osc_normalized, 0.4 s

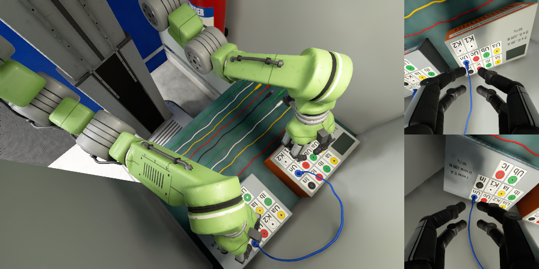R 656 -124 232, 42 -7 -90, -21 96 -18, 18, tips 18 -17 147, 18 17 147, -18 17 147, -18 -17 147. L 652 151 233, 40 -1 -92, 43 88 18, 18, tips 18 18 146, 18 -17 146, -18 -17 147, -18 17 147. Base. Camera 542 -99 746, -24 19 -95, 76 65 -6

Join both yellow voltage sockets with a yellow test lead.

[-0.492, 0.027, -0.004, -0.219, 0.152, 0.304, 0.60, 0.000, -0.015, 0.000, 0.000, 0.016, 0.000, 0.000, 0.016, 0.000, 0.000, -0.016, 0.000, -0.334, 0.215, -0.005, 0.251, 0.102, -0.338, 0.60, 0.000, 0.020, 0.000, 0.000, -0.017, 0.000, 0.000, -0.018, 0.000, 0.000, 0.021, 0.000, 0.000, 0.000, 0.000]
